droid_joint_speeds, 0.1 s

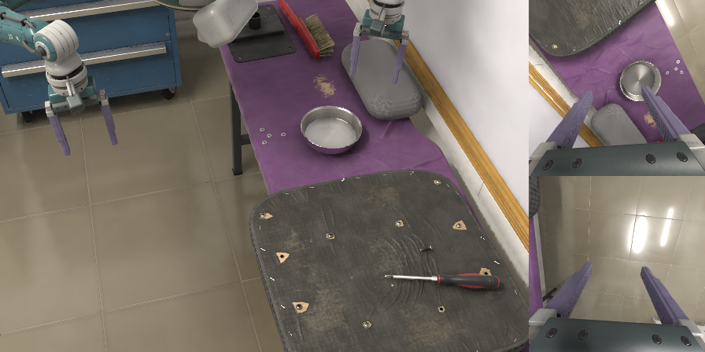R joints 52 74 -50 121 81 -91 -138, 300 -280 250, 10 5 -99, 2 -100 -5, 80. L joints 44 99 -51 129 -89 74 3, 241 329 253, 10 -6 -99, -49 -87 1, 80. Torso joints 556. Camera 1253 -187 1170, -64 17 -75, 25 97 1

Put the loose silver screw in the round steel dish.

[0.00, 0.00, 0.00, 0.00, 0.00, 0.00, 0.00, 0.00, 0.00, 0.00, 0.00, 0.00, 0.00, 0.00, 0.00, 0.48, 0.000]
